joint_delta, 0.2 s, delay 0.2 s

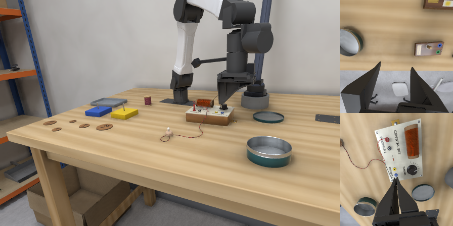R joints 61 15 98 67 90 -35, 226 -48 895, -1 0 -100, -99 -11 1, 3. L joints 1 25 76 80 90 -4, 399 297 932, -1 -1 -100, 8 100 -1, 75. Camera 846 196 1077, -77 -55 -31, -56 82 -7

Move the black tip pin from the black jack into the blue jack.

R505510498493500504497
